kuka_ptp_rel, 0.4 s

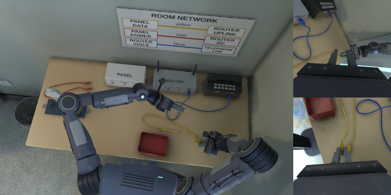R joints 27 25 -7 129 31 25 40, 332 -260 73, 15 43 -89, 97 -25 5, 12. L joints 23 70 67 98 138 -34 13, 454 -124 220, -5 -85 -52, -53 -42 74, 29. Torso joints 550. Base. Camera -26 -39 1471, 38 6 -92, 13 -99 -1

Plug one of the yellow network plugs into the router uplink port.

R: PTP_REL {A1 1.35, A2 -2.68, A3 4.26, A4 -4.91, A5 -2.25, A6 8.80, A7 -8.54}
R: GRIP(0.0)
